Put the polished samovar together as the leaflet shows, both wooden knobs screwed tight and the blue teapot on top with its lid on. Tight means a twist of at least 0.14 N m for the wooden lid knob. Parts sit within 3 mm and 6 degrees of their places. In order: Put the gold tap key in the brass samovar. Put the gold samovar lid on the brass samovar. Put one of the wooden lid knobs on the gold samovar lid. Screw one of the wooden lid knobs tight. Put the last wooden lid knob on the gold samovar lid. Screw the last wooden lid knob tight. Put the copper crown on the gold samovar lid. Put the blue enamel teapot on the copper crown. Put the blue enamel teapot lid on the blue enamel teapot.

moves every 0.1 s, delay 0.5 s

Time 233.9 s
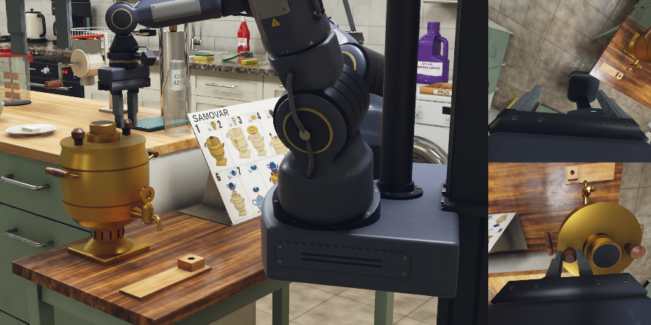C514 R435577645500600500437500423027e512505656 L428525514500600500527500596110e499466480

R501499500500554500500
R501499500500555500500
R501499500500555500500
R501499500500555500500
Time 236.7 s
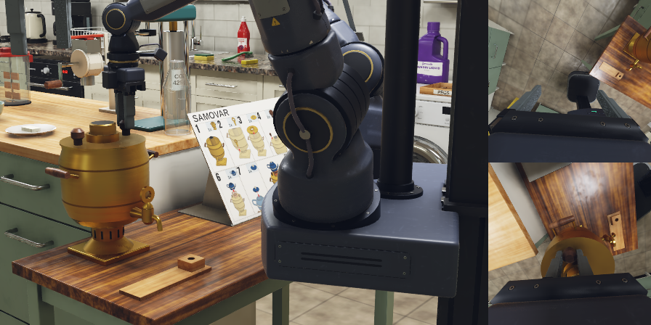C514 R435577645500600500558500419027e505486632 L428525514500600500527500596110e499466480

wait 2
R501500499500487500500e501504506
R501500499500465501500
R501500500500451500500
R501499500501447500500
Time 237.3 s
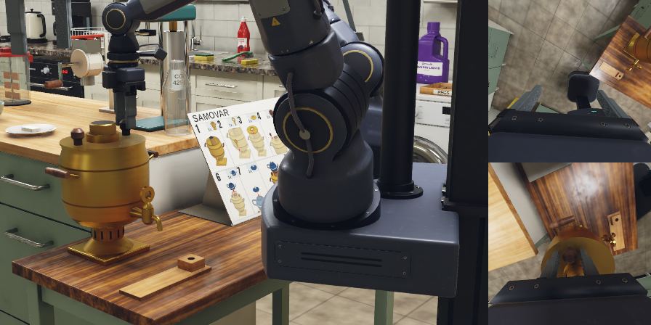C514 R435577645500600500558500419040e505486632 L428525514500600500527500596110e499466480

R501499500500445500500
R501499500500445500500
R501499500500445500500e503508513
R502499499500445500500
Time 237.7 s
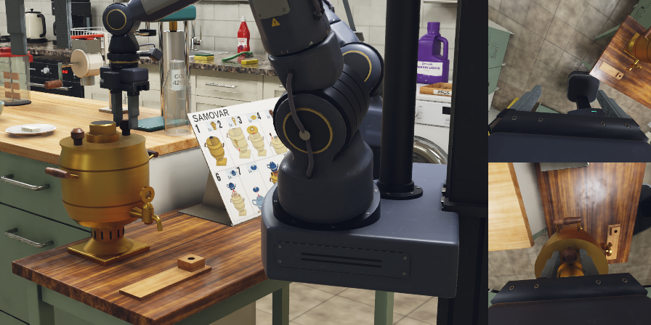C514 R435578645500600500582500443040e506487634 L428525514500600500527500596110e499466480

R502499500500444500500
R501500499500446500500
R500500499500446500500
R501500500500445500500e502510511
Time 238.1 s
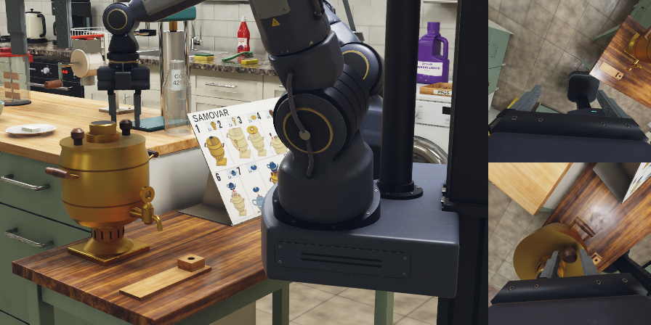C514 R435578645500600500598500521040e507489638 L428525514500600500527500596110e499466480

R501499500501445501500
R501499500501446501500
R501499499500446500500
R501500500500446499500e500511510
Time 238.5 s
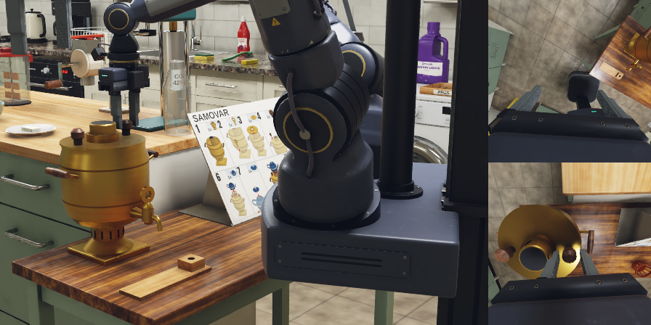C514 R435577645500600500550500587040e509492643 L428525514500600500527500596110e499466480

R501500500501446500500
R501499500501446500500
R501499499500446500500
R501499499500445500500e501512509
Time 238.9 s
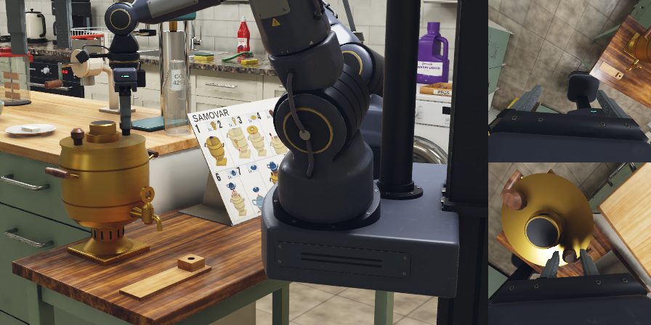C514 R435577645499600500469500595040e510495647 L428525514500600500527500596110e499466480

R501499500500445500500
R501499500500446500500
R501500499500445501500
R501500499500444501500
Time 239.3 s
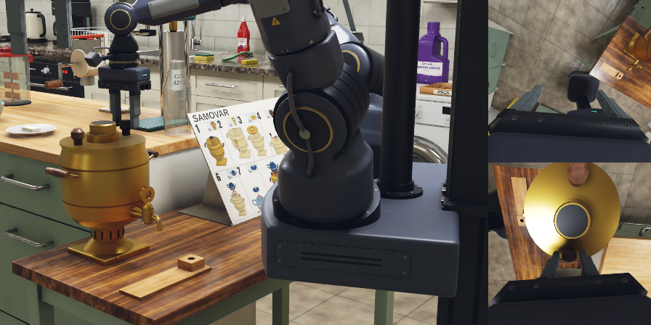C514 R435577645500600500409500542040e511498651 L428525514500600500527500596110e499466480

R501499499501457500500e500510506
R501499500500479500500
R501499500500495500500
R501499500
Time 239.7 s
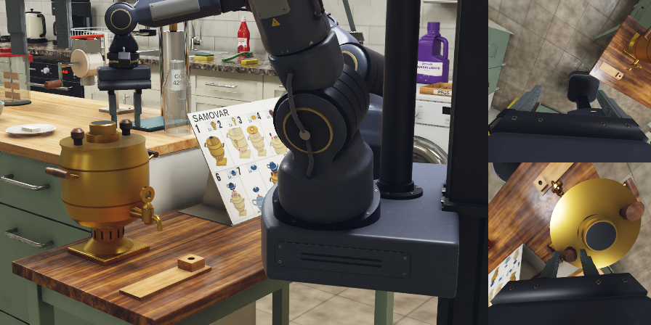C514 R435577645500600500407500462040e511503654 L428525514500600500527500596110e499466480

hold
R501499499500500500461
hold
hold
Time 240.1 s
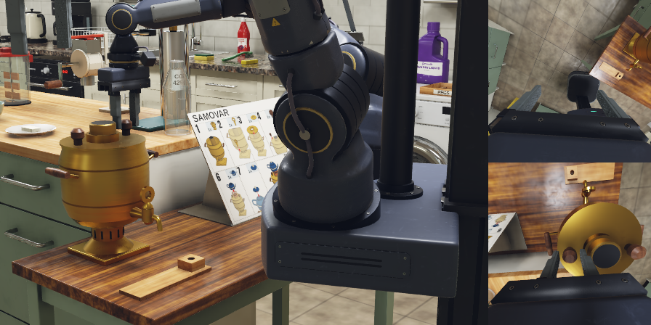C514 R435577645500600500437500422040e512506657 L428525514500600500527500596110e499466480

hold
hold
hold
R501500500500513500500
R501500500500535500500
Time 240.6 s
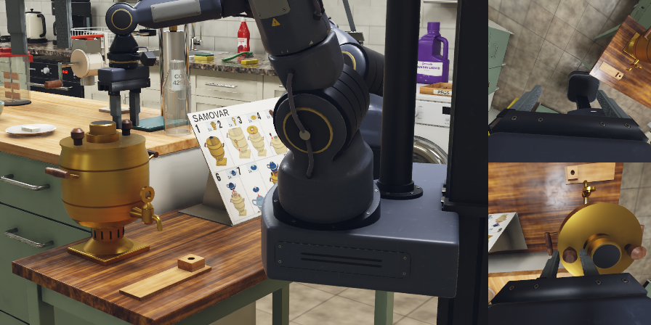C514 R435577645500600500437500422036e512506656 L428525514500600500527500596110e499466480

R501500500500549500500
R501500500500553500500
R501500500500554500500
R501500500500556500500e498494494
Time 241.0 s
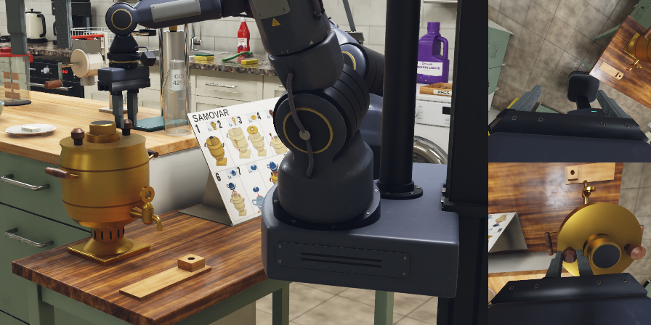C514 R435577645500600500435500424027e512506656 L428525514500600500527500596110e499466480

R501500500500555500500
R501500500500556500500
R501500500500555500500
R501500500500556500500e498494493
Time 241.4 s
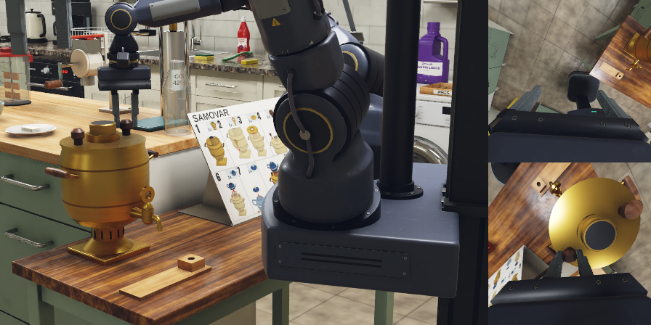C514 R435577645500600500401500486027e511502654 L428525514500600500527500596110e499466480

R501500500500556500500
R501500500500556500500
R501500500500555501500
R501500500500554501500
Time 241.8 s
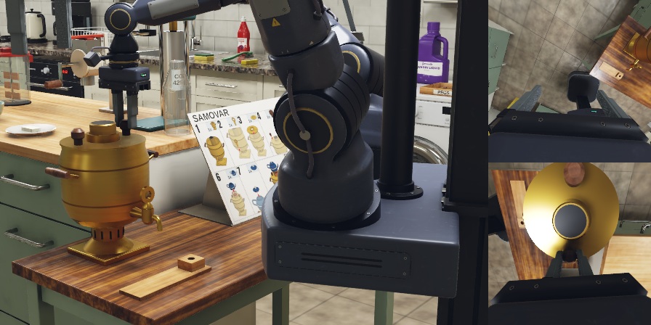C514 R435577645500600500423500563027e511498650 L428525514500600500527500596110e499466480

R501500500500554500500e497495493
R501500500499554500500
R501500500499555500500
R501500500500556500500
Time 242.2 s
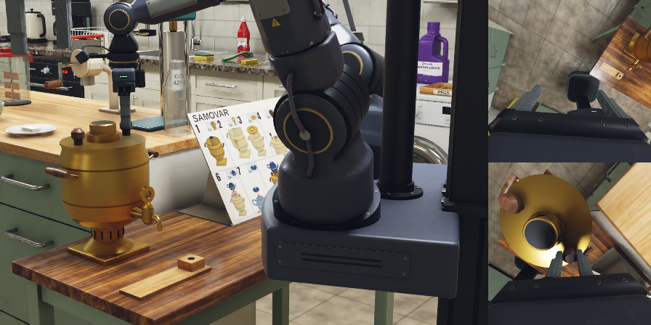C514 R435578645500600500496500600027e510495647 L428525514500600500527500596110e499466480

R501500499500556500500
R501500500500554500500e497496492
R501500500500555500500
R501500500500555500500
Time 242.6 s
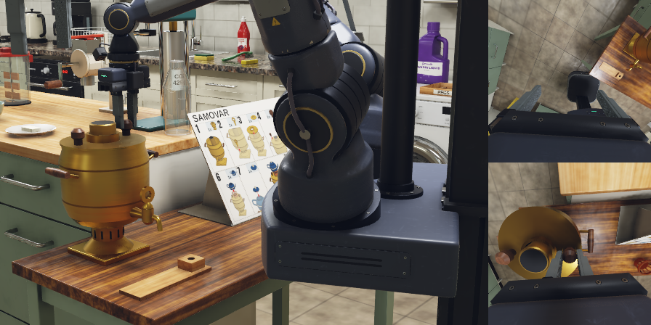C514 R435578645500600500569500572027e509492643 L428525514500600500527500596110e499466480

R501500500500555500500
R501500500500554500500
R501500500500543500500
R501500499500521500500
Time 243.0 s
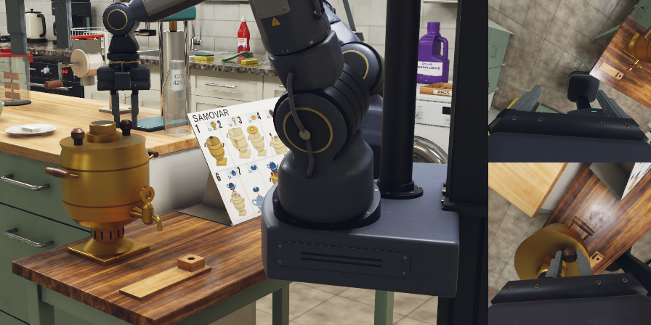C514 R435578645500600500600500496027e507489639 L428525514500600500527500596110e499466480

hold
hold
R501500500500500500512
hold
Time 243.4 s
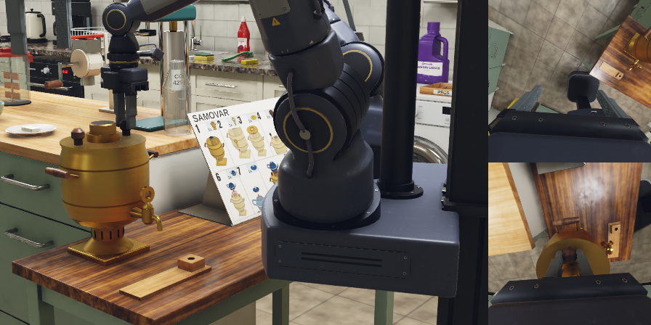C514 R435578645500600500567500426027e506487633 L428525514500600500527500596110e499466480

hold
hold
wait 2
R501499499500496501500
R501499499500477501500e503504508
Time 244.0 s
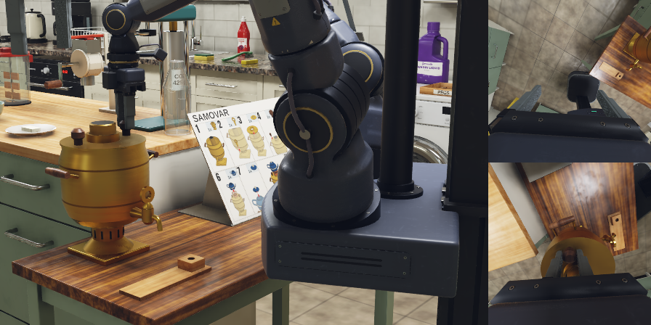C514 R435578645500600500558500419027e505486632 L428525514500600500527500596110e499466480

R501499500500456500500
R501499500500447500500
R501499500500445500500
R501499500501445500500
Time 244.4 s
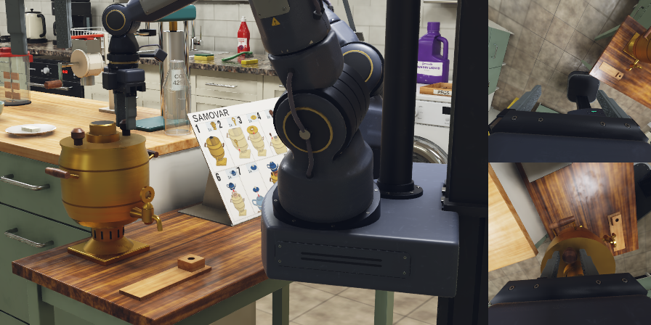C514 R435578645500600500558500419039e505486632 L428525514500600500527500596110e499466480

R501499499501445500500e502508512
R501500499500446500500
R501500500500446500500
R501499500500445500500
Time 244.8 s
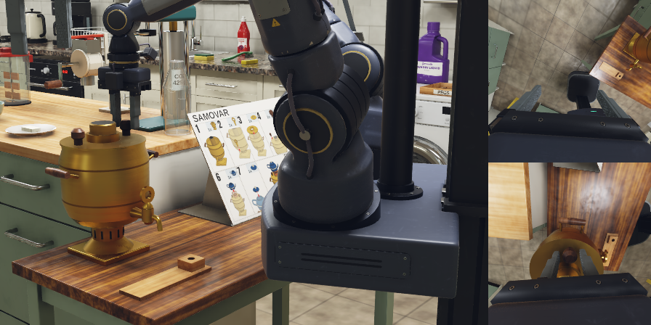C514 R435578645500600500592500461039e507488636 L428525514500600500527500596110e499466480

R501499499500446500500
R501500500500446500500
R501500500501444500500e502509511
R501499500501445500500
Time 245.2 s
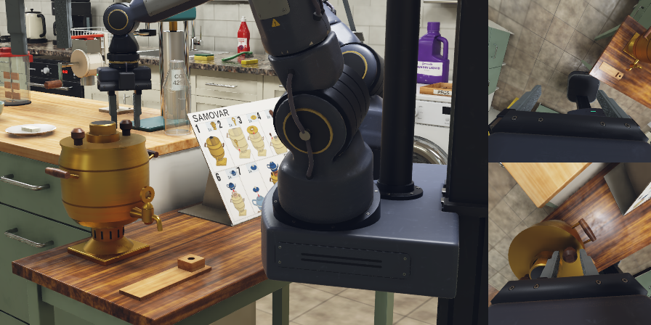C514 R435578645500600500591500541039e508491641 L428525514500600500527500596110e499466480

R501499499500445500500
R501500499500445500500
R501500500500446500500e501510509
R501499500500446500500
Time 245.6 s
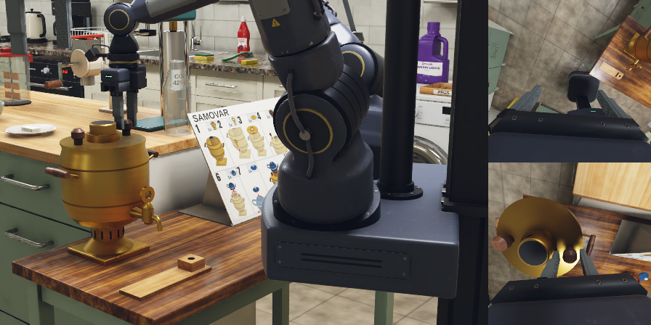C514 R435578645500600500531501595039e509493644 L428525514500600500527500596110e499466480

R501499500501445500500
R501499499501445501500e501510509
R501499499500444500500
R501499500500446500500
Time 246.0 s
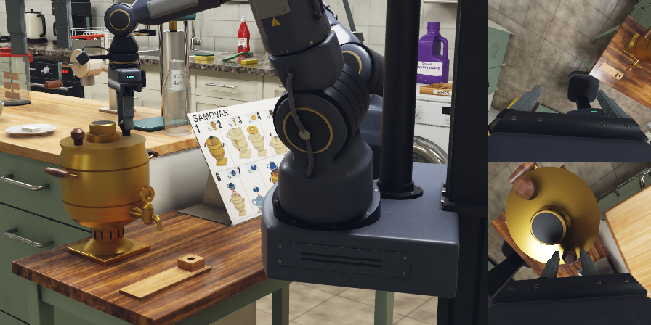C514 R435578645500600500451500587039e510497649 L428525514500600500527500596110e499466480

R501500499500446500500
R501500499500445500500
R501499500500448500500e500511507
R501499500500467501500
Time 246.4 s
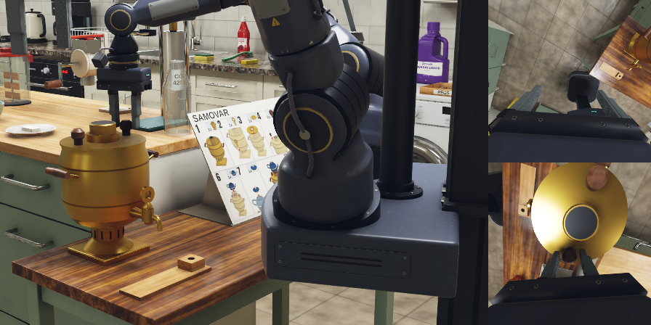C514 R435578645500600500402500522039e511500652 L428525514500600500527500596110e499466480

hold
hold
hold
R501499499500500500461
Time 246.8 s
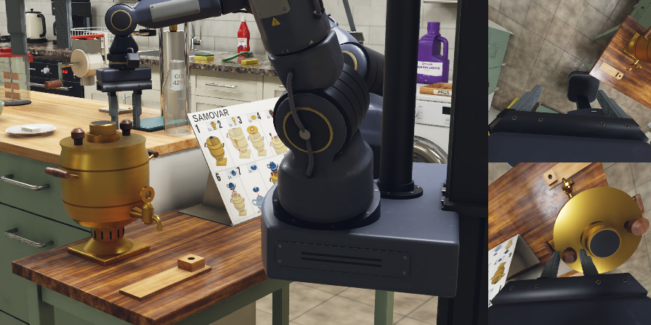C514 R435578645500600500417500444039e511504655 L428525514500600500527500596110e499466480

hold
hold
hold
hold
hold
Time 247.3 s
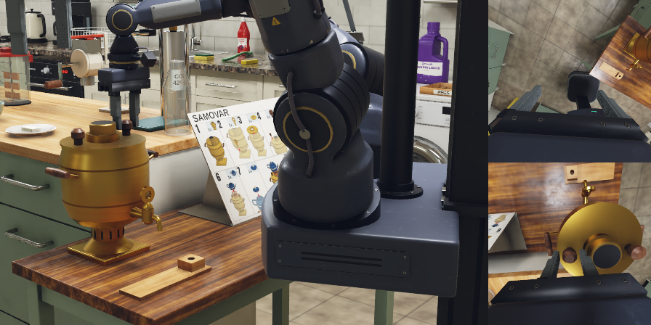C514 R435578645500600499437499422039e512506657 L428525514500600500527500596110e499466480

R501499500500504500500
R501499500500523500500
R501499500500543500500
R501499500500552500500e497494494
R501499500500555500500
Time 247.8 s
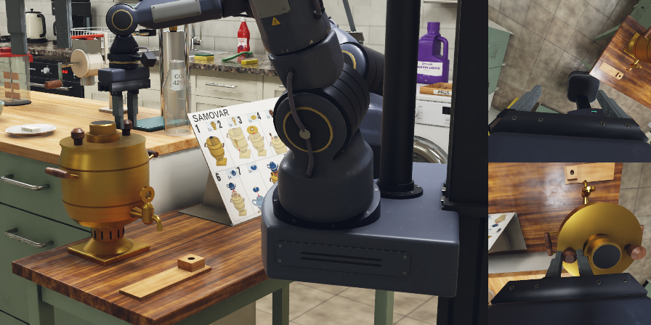C514 R435578645500600499437499422027e512506657 L428525514500600500527500596110e499466480

R501499500500555500500
R500499500500555500500
R500499500500554500500e497494493
R500499500499554500500
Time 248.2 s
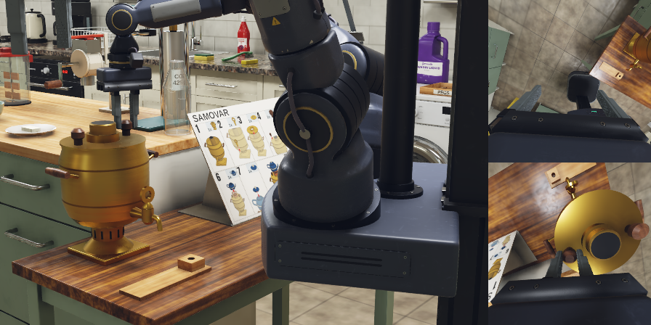C514 R435578645500600500406499465027e511503655 L428525514500600500527500596110e499466480

R501499500499555500500
R501499500500554500500
R501499499500553500500
R500499499500553500500e496496493
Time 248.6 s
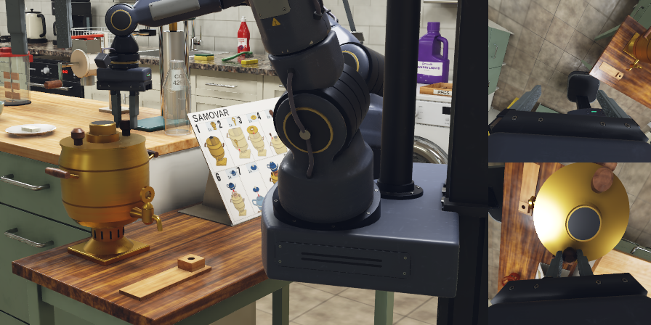C514 R435578645500600500406500535027e511500652 L428525514500600500527500596110e499466480

R500499499499555500500
R501499500499554500500
R501499500500553500500
R501499500499555500500
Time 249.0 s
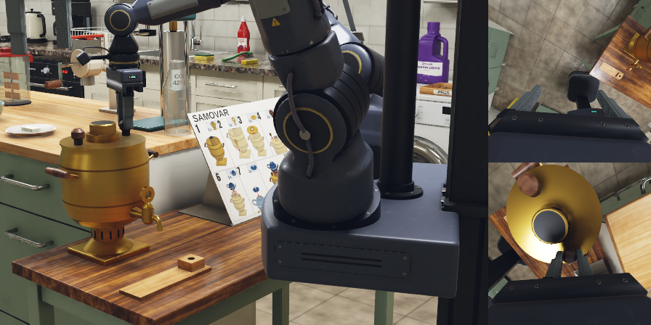C514 R435578645500600500462500592027e510496648 L428525514500600500527500596110e499466480

R500499500499554500500
R500499500500554500500e496496492
R500500500500555501500
R501500500500552501500
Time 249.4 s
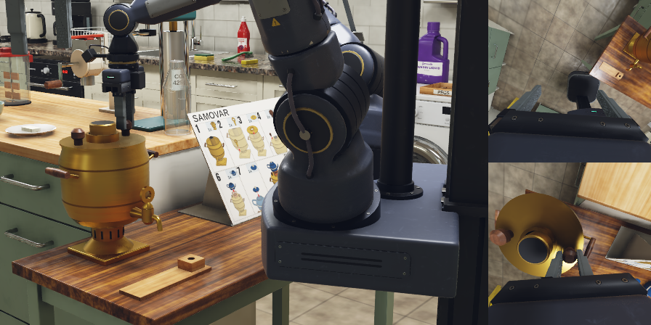C514 R435578645500600500541500591027e509494645 L428525514500600500527500596110e499466480

R501499500500546500500
R501499500500536500500
R501499499500529500500
R500499499500525500500
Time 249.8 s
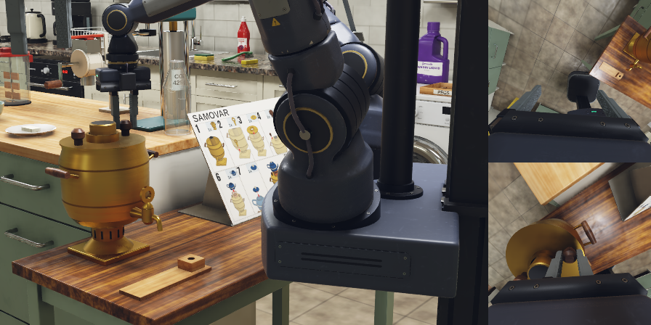C514 R434578645500600500594500533027e508491640 L428525514500600500527500596110e499466480

R500499500500520500500
R501499500500517501500e499501500
R501499500500515501500
R501499500500512500500
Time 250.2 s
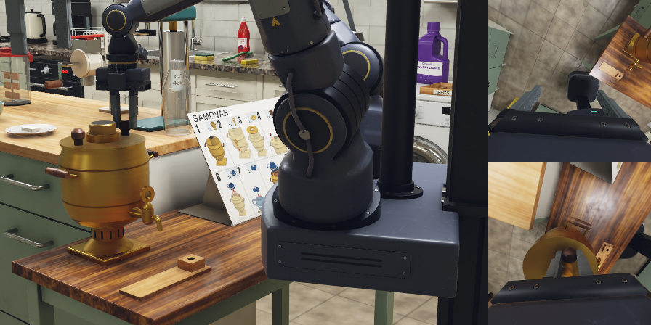C514 R434578645500600500595500470027e506488637 L428525514500600500527500596110e499466480

R500499500500507500500
hold
hold
R500499500500500500540
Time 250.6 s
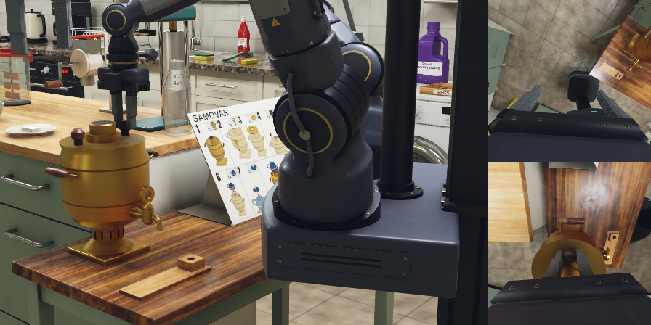C514 R434578645500600500583500444027e506488635 L428525514500600500527500596110e499466480

R500499500500500501540
R500499500500500501540
R501500500500500500540
R502500499500500500540
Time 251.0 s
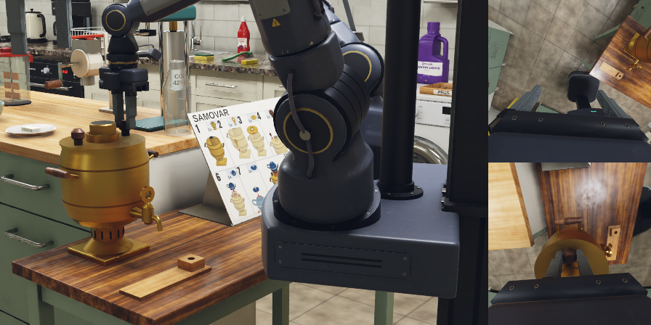C514 R435578645500600500578500437026e506488635 L428525514500600500527500596110e499466480

R502499499500500500540
R501499500500500500540
R501499500500500500534
hold
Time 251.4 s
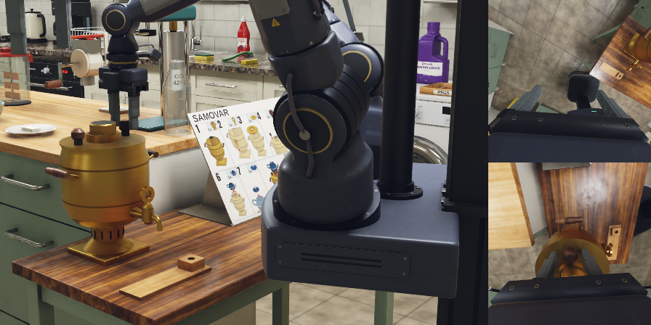C514 R434578645500600500578500437056e506488635 L428525514500600500527500596110e499466480

hold
R501497500
R502485500
R506475502
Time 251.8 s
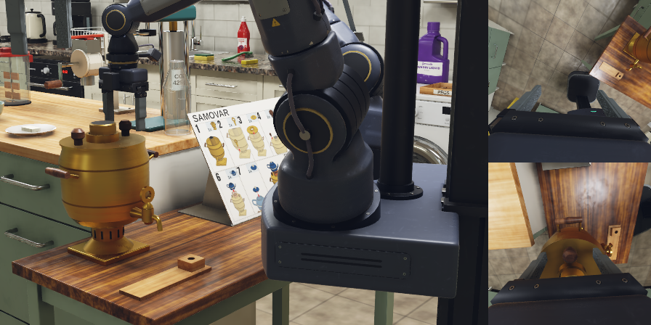C514 R434578645500600500578500437097e506488635 L428525514500600500527500596110e499466480

R523486511500498500500
R542505521500496500500
R552519526500495500500
R553524525500494500500
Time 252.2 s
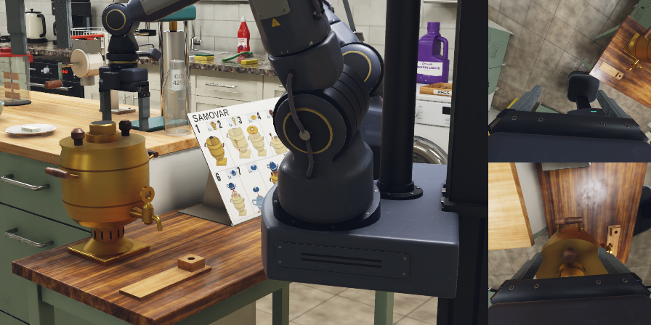C514 R434577645500600500578500437110e506488635 L428525514500600500527500596110e499466480

R553526523500493500500
R553526522500492500500
R556527523500491499500e525498513
R555527522500491499500e523500513
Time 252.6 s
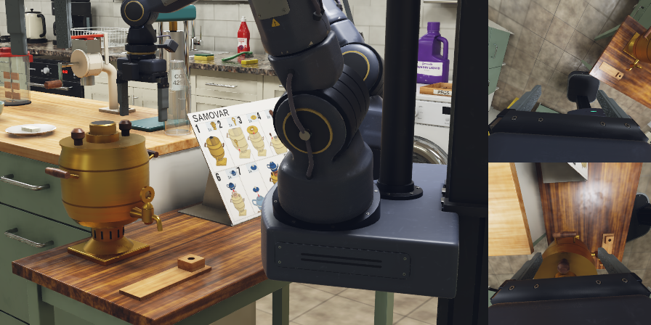C514 R447574651500600500580500440110e514482636 L428525514500600500527500596110e499466480

R554526521500491500500e521501511
R554526519501491500500e520502510
R555525519501492500500
R556526519500492500500
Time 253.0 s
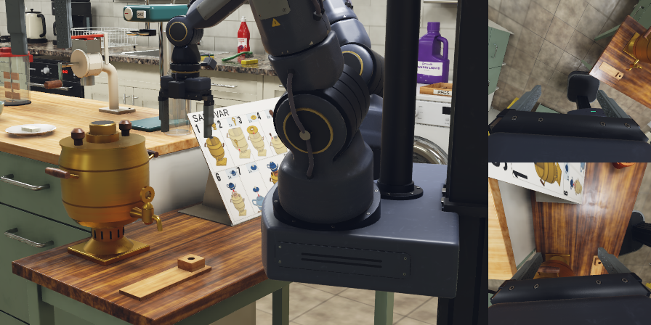C514 R470586662499600500586500450110e527479641 L428525514500600500527500596110e499466480

R555526518500491500500
R556526517500491499500
R557526516500492499500
R556527515500493500500
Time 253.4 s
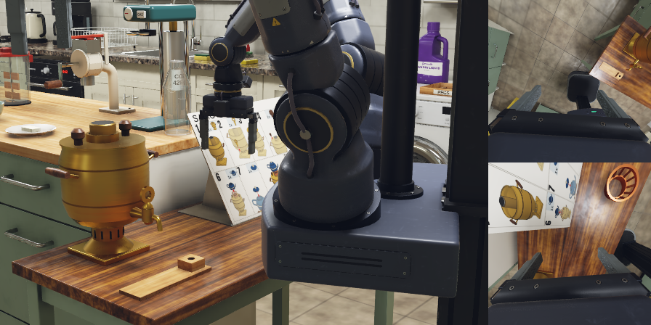C514 R493598671500600500592500462110e537479646 L428525514500600500527500596110e499466480

R552526513501494500500
R549526512501495500500
R535524508500496500500
R524521505
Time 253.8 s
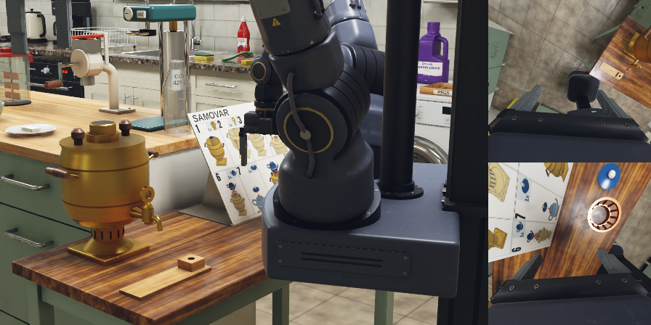C514 R517610679500600500597500474110e545482652 L428525514500600500527500596110e499466480

R511512502
hold
R501499499
hold
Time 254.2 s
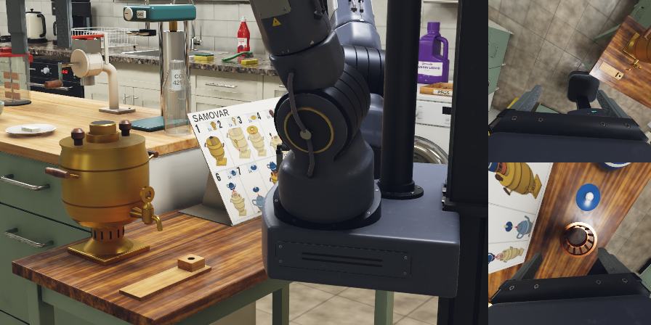C514 R539622685500600500598500483110e554489659 L429525514500600500527500596110e499466480

R501501499
R500509499501499500500
R499518499e496515510
R500519499e496517511
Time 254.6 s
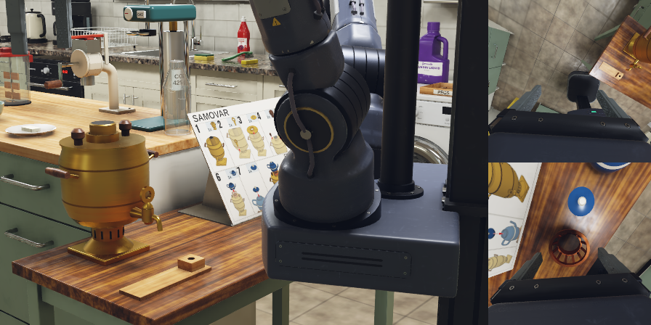C514 R543626686500600500599500484110e557494663 L428525514500600500527500596110e499466480

R501515499e496515509
R500508500500500500500e497508505
Re498503502
hold
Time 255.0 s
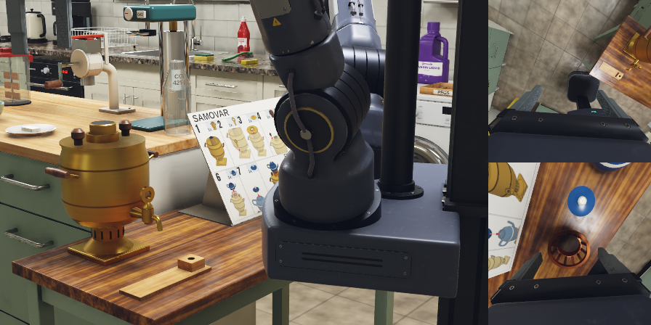C514 R543629686500600500599500484110e557496664 L429525514500600500527500596110e499466480

hold
R501499499500500500460
R501499499500500500460
R501499499500500500460
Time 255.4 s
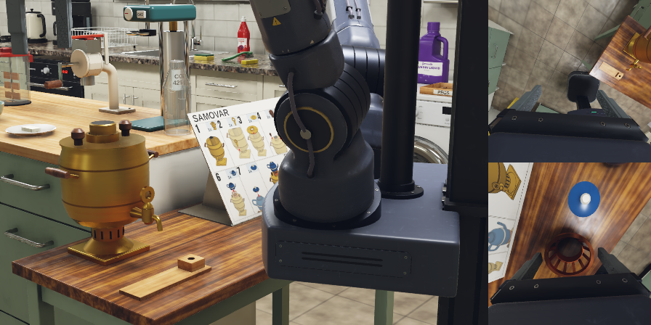C514 R543635686500600500599500485110e555501667 L428525514500600500527500596110e499466480

hold
R501499499500500500460
R501499499500500500490
R500499499500500500490
R500497499500500500490
R500493499
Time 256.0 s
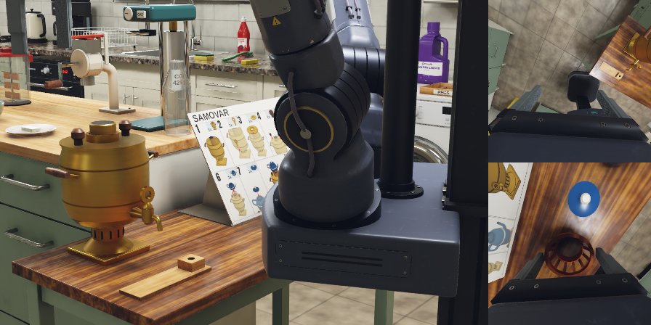C514 R543635686500600500599500484095e555501667 L428525514500600500527500596110e499466480

R500483499
R499472498
R494457493501499500500
R488447487501498500500
R481443481500497500500e504459461
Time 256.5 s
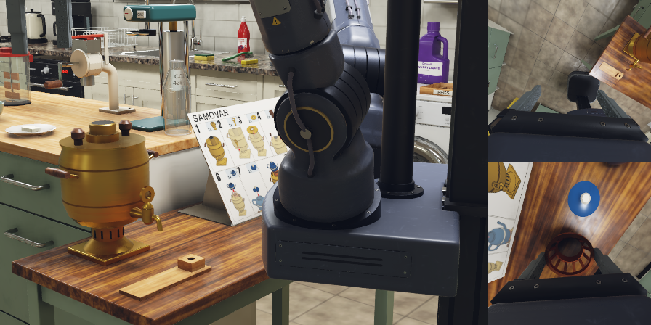C514 R543635686500600500599500485091e555501667 L428525514500600500527500596110e499466480

R474446476499496500500
R469452473499496500500
R463455471500496500500
R459458469500496500500
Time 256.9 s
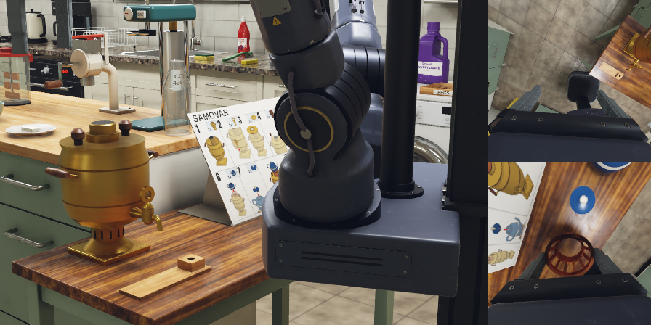C514 R541620684500600501599500485091e556491661 L429525514500600500527500596110e499466480

R457462469499496500500
R453465469499495500500
R452468470500495501500
R449470471500495501500
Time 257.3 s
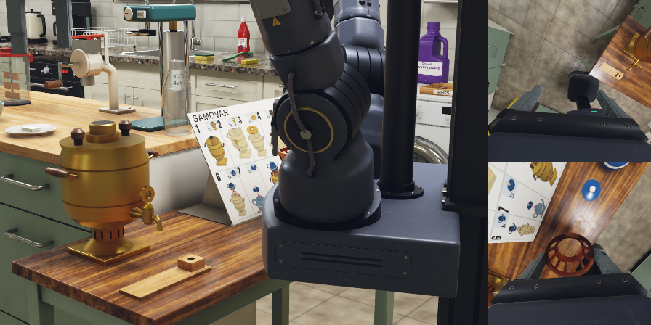C514 R529598674500600500600500491091e557475644 L429525514500600500527500596110e499466480

R447472472500495501500
R447474473499495500500
R446476474499495500500
R443478475500495501500e471512517
